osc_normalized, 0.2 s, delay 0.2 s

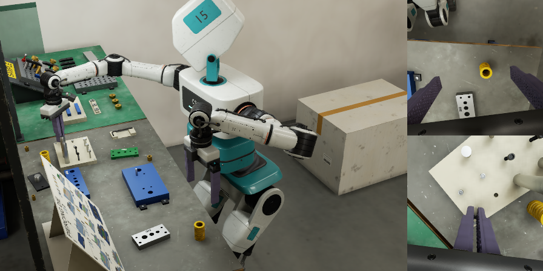R 551 -413 898, 0 0 -100, 83 55 0, 6. L 351 351 1018, 0 0 -100, 0 100 0, 128. Base. Camera 1066 1481 1994, -47 -73 -51, -84 55 -2

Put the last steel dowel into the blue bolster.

[-0.012, 0.045, 0.129, 0.000, 0.000, 0.000, 0.99, 0.000, 0.000, 0.000, 0.000, 0.000, 0.000, -1.00, 0.000, 0.000, 0.000]
